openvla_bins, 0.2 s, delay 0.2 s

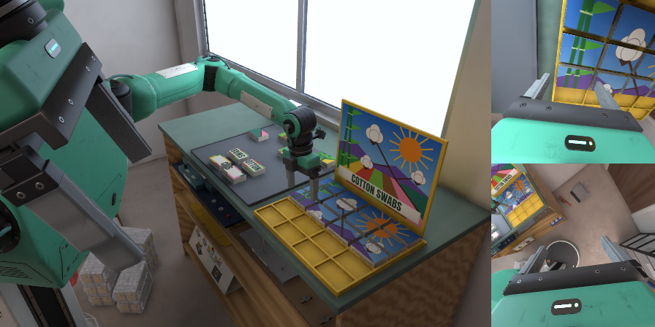R -88 20 274, 41 70 58, 16 57 -81, 110. L 165 76 1068, 11 89 43, 53 32 -79, 90. Base. Camera 673, -5 -86 -51

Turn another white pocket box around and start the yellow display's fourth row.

128 128 128 128 128 128 255 119 109 158 127 73 96 210 128 128 128
